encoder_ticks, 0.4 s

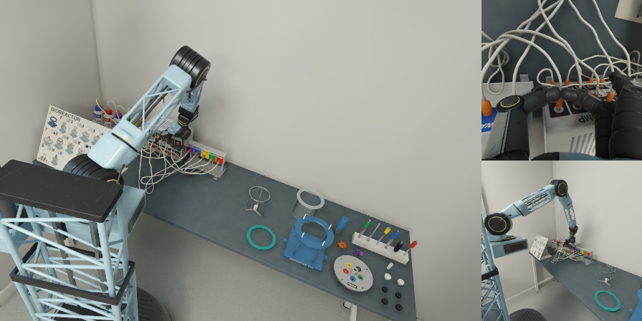R joints 26 55 24 96 -8 32 -84, 766 -40 927, 5 25 -97, 18 95 26, 0, tips 0 -13 159, 30 95 176, 0 7 161, -30 108 170. Torso joints 649. Base. Camera -588 -432 2015, 78 1 -62, 15 -97 17
2346,2674,2321,3137,1954,2418,1092,0,0,-13,159,30,95,176,0,7,161,-30,108,170,649,0,0,2048

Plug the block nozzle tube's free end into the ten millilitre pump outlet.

2342,2684,2321,3109,1952,2430,1090,0,0,9,143,30,98,175,0,-25,135,-30,110,169,649,0,0,2048
